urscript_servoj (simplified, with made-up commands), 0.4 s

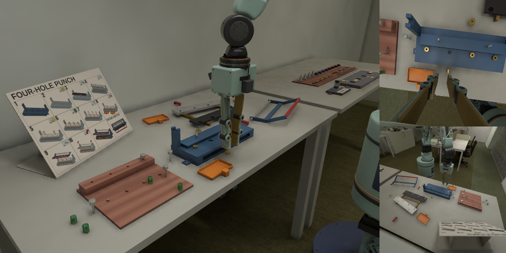R joints 43 32 123 3 25 46, 495 -418 71, 2 1 -100, -100 1 -2, 30. Torso joints 37. Base. Camera 1210 103 486, -66 -65 -39, -70 71 0
servoj([0.7428, 0.5533, 2.1429, 0.0473, 0.4405, 0.7978])
rq_move(211)
set_torso([0.037])
set_base([0.000, 0.000, 0.0000])

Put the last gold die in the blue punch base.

servoj([0.7683, 0.5728, 2.1546, 0.0108, 0.4150, 0.8051])
set_base([0.000, 0.000, 0.0002])
